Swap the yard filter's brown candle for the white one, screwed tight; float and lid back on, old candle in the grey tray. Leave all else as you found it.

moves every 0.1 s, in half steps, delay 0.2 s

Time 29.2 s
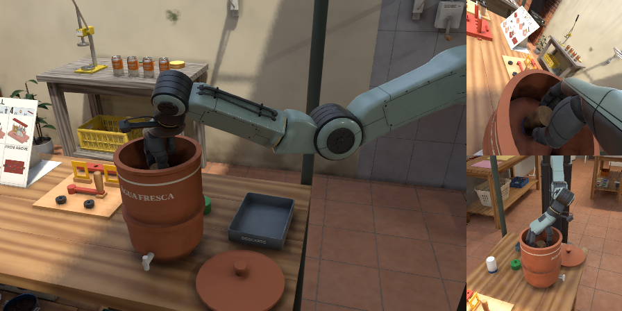C526 R454613458500600500452500588044t519523649i531587650m508587650r487550568e553584440

R500500500500428500500t501514497m500494498
R500500502498424500500t501516497i499492498m500493498
R500500502498422500500t501517497
R500500500498422500500t501519496i499491498m500492497
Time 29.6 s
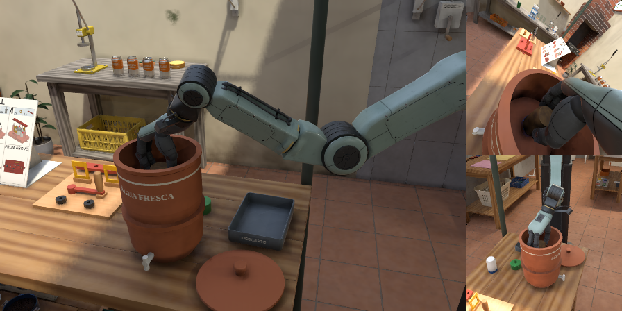C526 R454613458500600501413500550044t520523649i531587650m508587650r487551567e559594447

R500500500498422498500t501521496i499490498m500491497
R500500502498420498500t502522495
R500500502498422500500t502523495i499489498m500490497
R500498502498424500500
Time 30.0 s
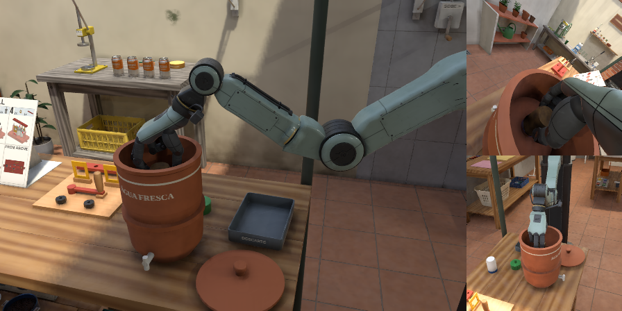C526 R454613458500600501400500491044t519524649i531587650m508587649r487551567e560594456

R500498502498424498500t501522495
R500500502498430498500m500491498
R500498502498438500500
R502498500498448498500
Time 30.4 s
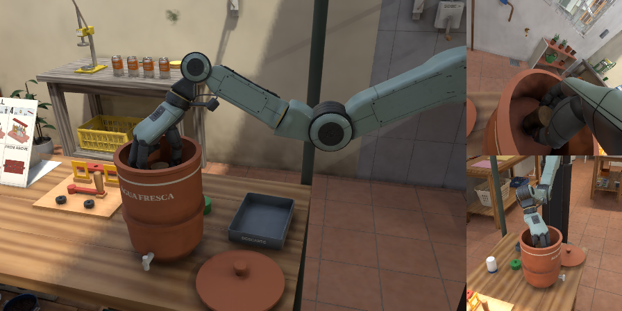C526 R454613458500600501421500438043t520523649i532586650m508586649r487551567e554584465

R500500500498458498500t501521496i498490498
R500498500500468498500t500511498i499495499m500495499
R502498500500478498500t499500500i501500500m500501500
Rt500499500i501500500
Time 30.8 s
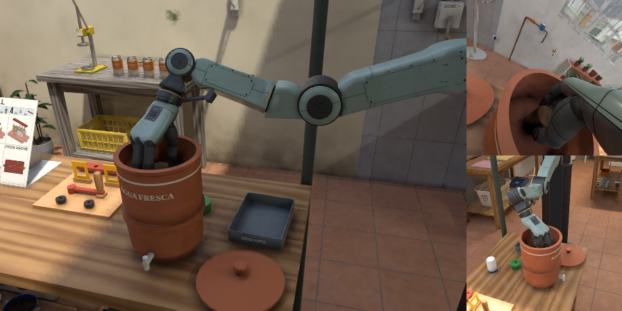C526 R454613458499600500447500416044t520524649i531587650m508587650r487551567e549570468

R500500502500502500500i500501500
R500500502500514500500t500499500m500501500
R502500500500530498500i499501500
R502500500500544500500t500496500i500504500m500504500
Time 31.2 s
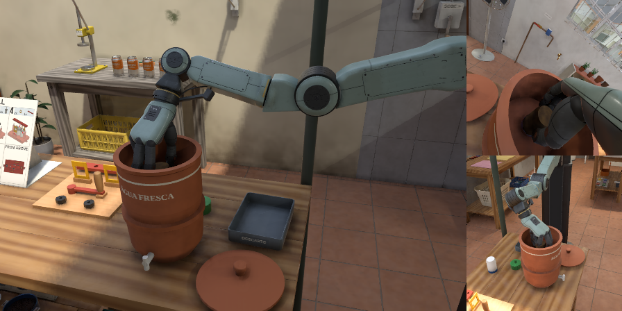C526 R454613458500600500446500416048t520522649i532589650m508589650r487551567e549569468

R500502500500554500500t500497500i500505500m500505500
R500502498500558500500i500503500m500503500
R500500498502560500500r500498505
R500500498502566500500t499500500i499500500r500497508
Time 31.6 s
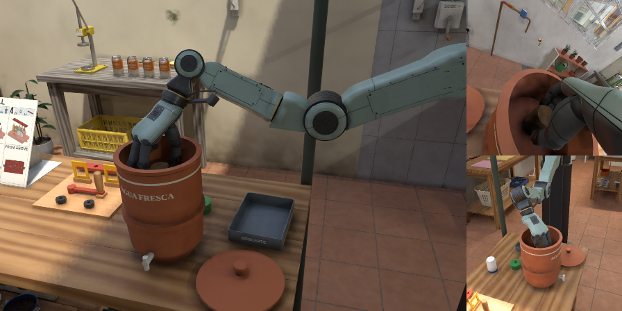C526 R454613458500600500418500443055t520519649i532593650m508593650r487551567e555585464

R500500498500572500500r500498509
R500502500500576500500r500499507
R500500498502576500500r500500504
R500500498502576498500r500500502
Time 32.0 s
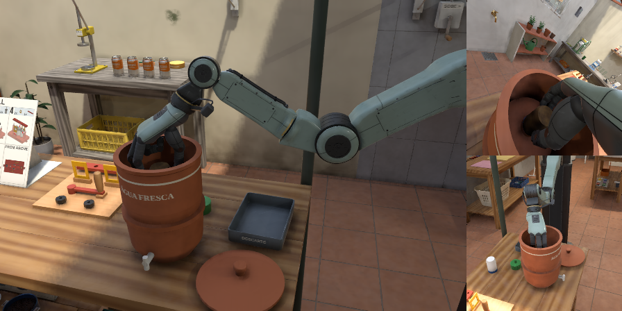C526 R454613458500600499400500494055t519518649i531593650m508593650r487548577e560595457

R500500498502578498500
R498500498502578498500
R498500498502578500500
R500500500502576500500
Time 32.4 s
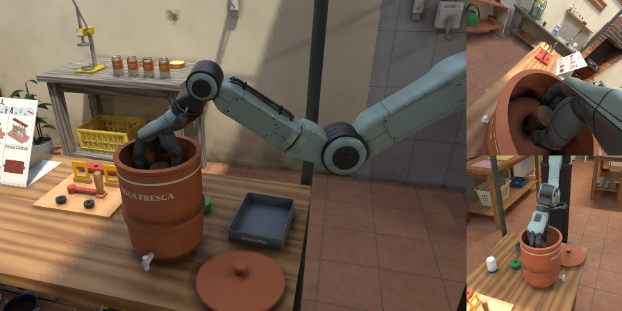C526 R454613458500600499414501551055t519518649i531593650m508593650r487548579e559594447

R500500498502574498500
R500498498502568498500
R500500500502560498500
R500500500502552498500t500504500i500496500m500496500
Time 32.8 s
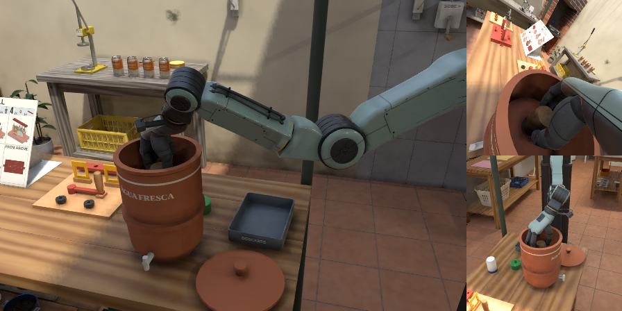C526 R454613458499600499455500589055t519518649i531593650m508593650r487548579e553583440

R500498500502544498500t500505500i500495500m500495500
R500498498502532498500t500505500i500495500m500494500
R500498498500518500500t500501500i500499500m500499500
R500498500500510500500t501511498i499496499m500496498r500500499
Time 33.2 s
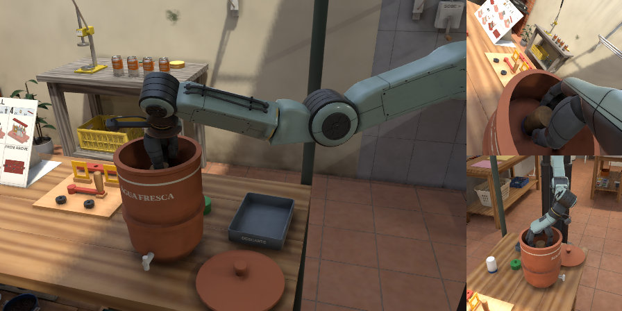C526 R454613458500600500487500599048t519522649i531589650m508589650r487548579e547568437

Rt502525495i499488498m500488496r500500497
Rt504538489i498482496m499482494r500500496
Rt504536489r500500496
Ri498481495m499482494r500500497
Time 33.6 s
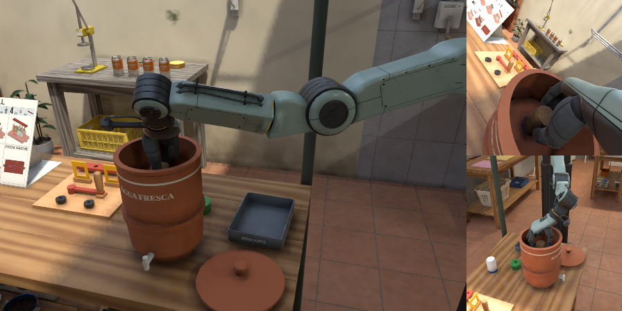C526 R454613457500600500492500600043t519525648i531587650m508587649r487548576e546565436

Rt503532491i499483496m500483495r500500497
R502498502500498500500t503526493i499486497m500486496r500501497
R500498500500492500500t502522495i499489498m500489497r500501497
R500500500500484500500t501518497i499491499m500491498r500501497
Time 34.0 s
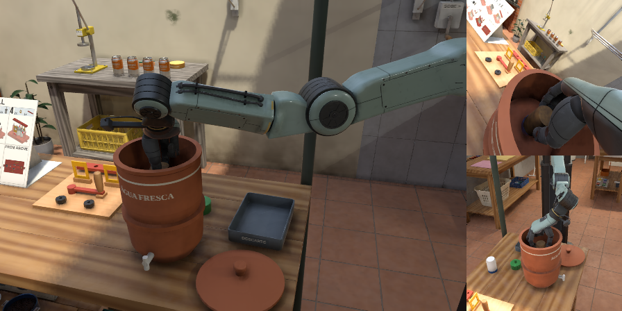C526 R454613458500600500491500600043t519525648i531587650m508587650r487549572e546566437

R500500500500470500500t501515497i499492499m500492498r500501497
R500500500500460500500t501514498i499493499m500493499
R500500500500450500500t501512498i499494499m500494499r500501498
R500500500500442500500r500502499
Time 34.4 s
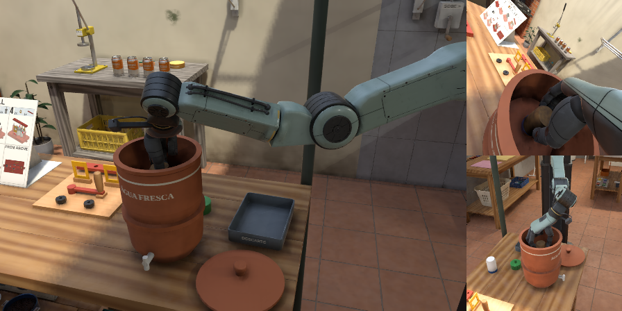C526 R454613458500600500470500595044t519524649i531587650m508587650r487550568e550577438

R500500500500438500500m500494498
R500500502498434500500t501513498
R500500502498428500500t501514498i499493499m500493498
R502500502500422500500t501516497
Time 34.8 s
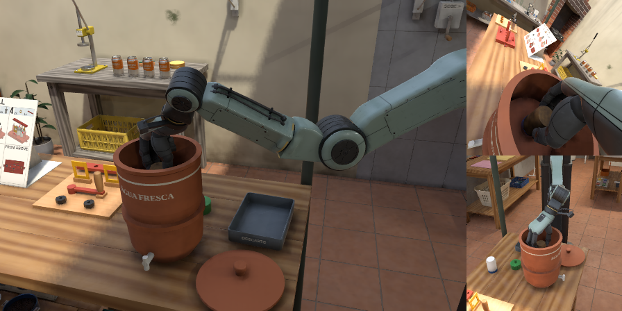C526 R454613458500600500430500571044t519523649i531587650m508587650r487552567e557590443

R502500500500420500500m500493498
R500500502498422500500i499492498
R500500502498422500500t500515497m500492498
R502500502498422500500t500516497
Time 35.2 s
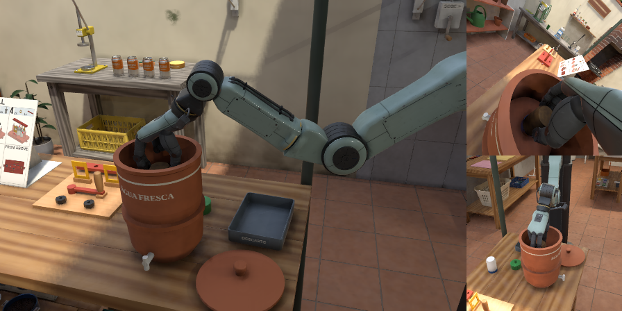C526 R454613458500600501402500518044t520524649i531587650m508587650r487552567e560596452

R500500502496422498500t500518496i499491498m500491497
R500500502498424498500t500519496i499490498
R502500502498426500500t500520496m500490497
R502500502498432498500t500521495i499490498
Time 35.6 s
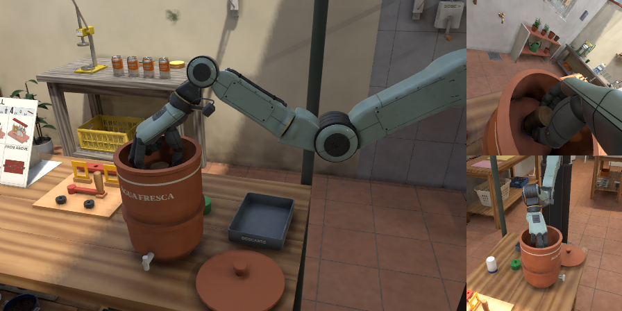C526 R454613458500600502409500459044t520524649i531587650m508587650r487552567e557590461

R500500502498438498500
R502498502498448498500
R500498502498460498500t500519496i499491498m499491497
R500500502498470498500t500508499i499496499m500496499
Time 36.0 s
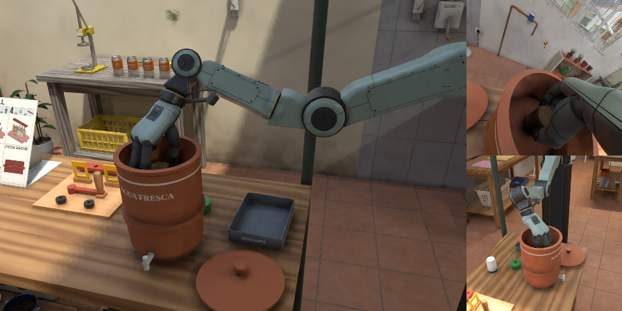C526 R454613458499600501438500422043t520524648i531587650m509587650r487552567e551575467

R502498502500480500500t499500500i499500500m501500500
R502498502500494498500t500499500i500501500m500501500
R502500502500504498500
R502500500500518498500t500499500m500501500
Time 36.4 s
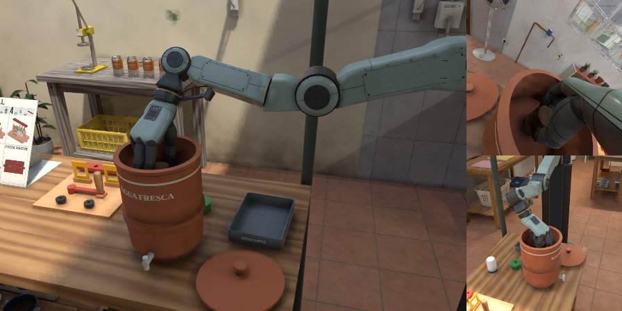C526 R454613458500600500450500413047t520522649i531589650m509589650r487552567e548567468

R502500500500534500500t500498500i500501500m500501500
R500500500500546500500t500496500i500504500m500503500
R500502500500554500500m500503500
R500502498500558500500r500500501
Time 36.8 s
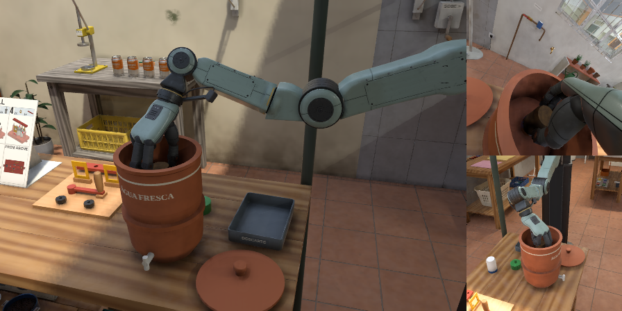C526 R454612458500600500432500427051t520520649i531591650m509591650r487552567e552578467

R500502498500562500500r500498505
R500500498500568500500t499500500i499500500r500499506
R500500498500572500500r500499506
R500500500502576500500r500499506
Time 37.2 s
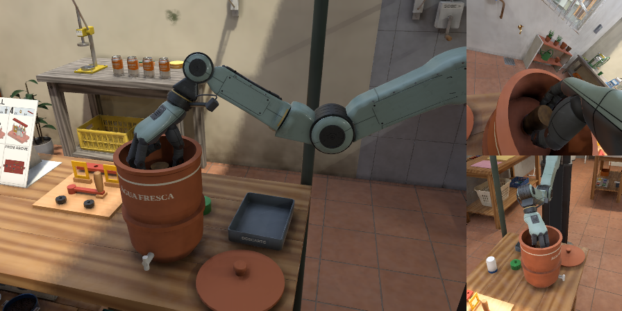C526 R454613458500600500405500468055t520518649i531593650m509593650r487550572e558591461

R500500498502576498500r500498505
R500500498502578498500r500498504
R500502498502578500500r500499502
R498502498502578500500
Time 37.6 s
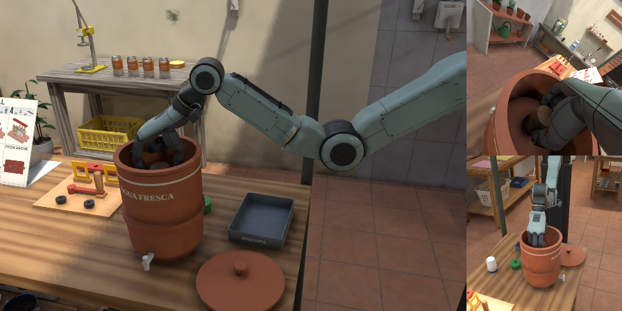C526 R454612458500600499404500527055t519518649i530593650m509593650r487548579e560595451

R498500498502576498500
R498498498502576498500
R500500498502574498500
R500500498502566498500
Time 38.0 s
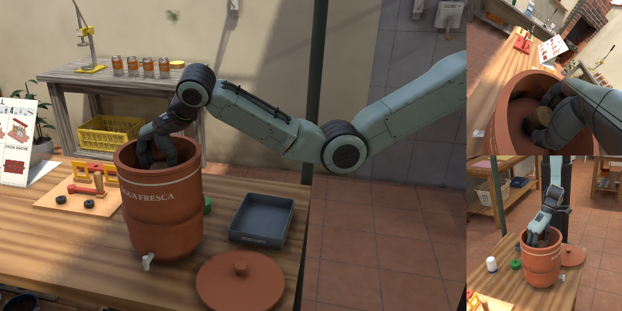C526 R454613458499600499435500576055t519519649i530593650m509593650r487548579e556589443

R500500498502558498500t500501500m500499500
R500498498502550498500t500504500i500496500m500495500
R500498500502540498500t500505500i500495500m500494500
R502500500500528498500t500505500i500495500m500495500
